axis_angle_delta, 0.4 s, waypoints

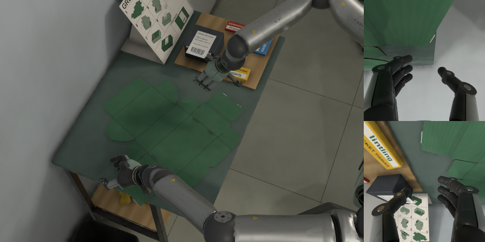R 689 -248 896, 45 -21 -87, 18 97 -14, 59, tips 0 -40 145, 23 36 146, 0 36 146, -23 36 146. L 850 210 850, 78 -6 -62, 18 97 14, 54, tips 0 38 145, 23 -33 147, 0 -33 147, -23 -33 147. Base. Camera 284 731 2371, 24 -45 -86, -92 -40 -5

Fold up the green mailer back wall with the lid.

right position: 1.1 -0.7 -5.3; rotation: -0.12 -0.92 -0.38 1.7; gripper: 6.2; thumb: 0.0 0.0 -0.1; index: 0.0 0.2 0.0; middle: 0.0 0.2 0.0; ring: 0.0 0.2 0.0
left position: 0.0 0.0 -0.1; rotation: -0.67 0.61 -0.41 0.1; gripper: 5.0; thumb: 0.0 -0.4 0.0; index: 0.0 0.0 0.0; middle: 0.0 0.0 0.0; ring: 0.0 0.0 0.0
base: 0.0 0.0 0.0
